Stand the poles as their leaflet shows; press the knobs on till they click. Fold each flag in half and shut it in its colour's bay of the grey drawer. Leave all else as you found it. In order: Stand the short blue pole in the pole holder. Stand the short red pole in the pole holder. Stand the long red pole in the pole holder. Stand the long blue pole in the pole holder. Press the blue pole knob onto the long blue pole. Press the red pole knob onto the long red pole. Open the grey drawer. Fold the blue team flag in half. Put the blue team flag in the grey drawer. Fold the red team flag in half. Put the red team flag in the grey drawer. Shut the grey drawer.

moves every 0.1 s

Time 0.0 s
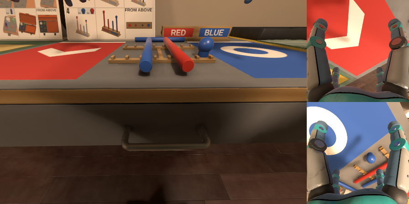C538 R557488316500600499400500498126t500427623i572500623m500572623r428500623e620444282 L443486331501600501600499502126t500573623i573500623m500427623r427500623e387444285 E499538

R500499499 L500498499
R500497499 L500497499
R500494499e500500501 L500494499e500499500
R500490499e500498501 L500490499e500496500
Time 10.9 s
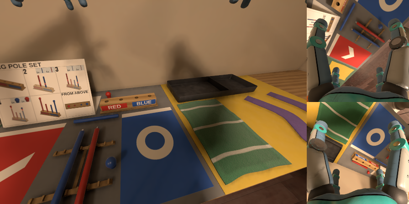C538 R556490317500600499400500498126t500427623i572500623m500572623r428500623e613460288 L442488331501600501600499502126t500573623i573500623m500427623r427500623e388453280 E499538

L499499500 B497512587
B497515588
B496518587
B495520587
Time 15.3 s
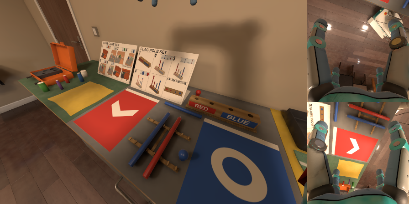C539 R504489333501600499415500447126t500427623i572500623m500572623r428500623e571460335 L398488288500600501585499552126t500573623i573500623m500427623r427500623e376453221 E468539

R499500501 E448502
hold
hold
hold
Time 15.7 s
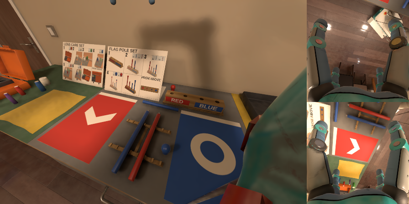C539 R486489332501600499425500434126t500427623i572500623m500572623r428500623e552460346 L389488270500600501575499567126t500573623i573500623m500427623r427500623e380452199 E458539

L500499499
hold
hold
B502500500
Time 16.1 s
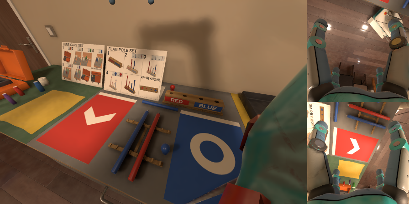C539 R485489332501600499425500434126t500427623i572500623m500572623r428500623e552460346 L389488269500600501574499567126t500573623i573500623m500427623r427500623e381452199 E458539

B510500499
B520500499
B522500496
R498500503 B513500493
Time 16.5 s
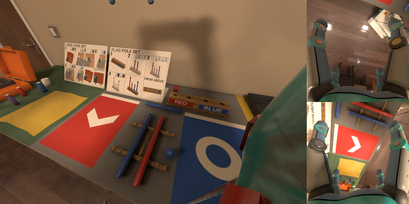C539 R485489332501600499425500434126t500427623i572500623m500572623r428500623e552460346 L389488269500600501574499567126t500573623i573500623m500427623r427500623e381452198 E458539

hold
R508495493
hold
hold
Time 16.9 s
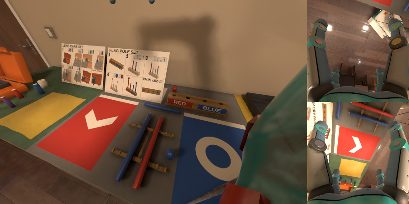C539 R486489332500600500425500434126t500427623i572500623m500572623r428500623e551460347 L389487269500600501574499567126t500573623i573500623m500427623r427500623e379453200 E458539

hold
hold
hold
hold
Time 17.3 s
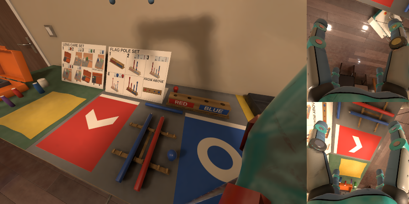C539 R486489332501600499425500434126t500427623i572500623m500572623r428500623e552460346 L389488269500600501574499567126t500573623i573500623m500427623r427500623e381452198 E458539

hold
R505518506500501501500t500502500i498500500m500498500r502500500e517499501 B500500500
R512537510500502503500t500511500i489500500m500489500r511500500e532499501
R520548512500504505500t500512500i488500500m500488500r512500500e538507500
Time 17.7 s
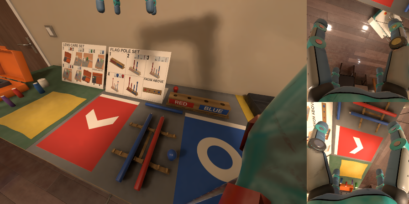C539 R488497334499600499424499435125t500431624i569500624m500569624r431500624e559460346 L389488269500600501574499567126t500573623i573500623m500427623r427500623e381452198 E458539

R523553513499506505500t500511500i489500500m500489500r511500500e538519499
R523557514499507503500t500507499i490500499m500490499r510500499e532527498
R521560515500508501500t500506500i489500500m500489500r511500500e527529496
R521560516501509499500t500505500i489500500m500489500r511500500
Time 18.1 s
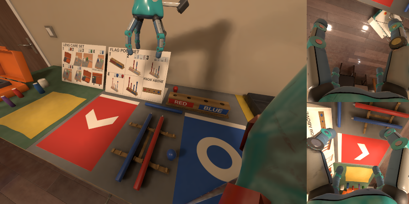C539 R497522340495600499418495443098t500443623i555500623m500555623r445500623e572469345 L389488269500600501574499567126t500573623i573500623m500427623r427500623e381452199 E458539

R522559514501508497500t500506500i488500500m500488500r512500500
R522560514503508496500t500507500i489500500m500489500r511500500
R521561514504507496500t500508500i489500500m500489500r511500500
R520560514505506496500t500508500i488500500m500488500r512500500
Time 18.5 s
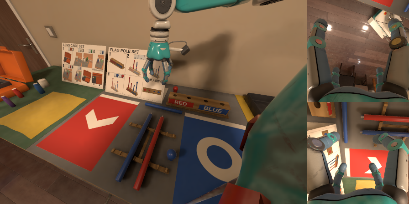C539 R506548347500600503412501453078t500451623i542500623m500542623r458500623e577480343 L389488269500600501574499567126t500573623i573500623m500427623r427500623e381452199 E458539

R519560514506505496500t500508500i495500500m500495500r505500500
R519558514507504497500t500509500i495500500m500495500r505500500
R518555513507503498500t500512500i496500500m500496500r504500500
R514547511505502499500t500504499i491500498m500491498r509500498
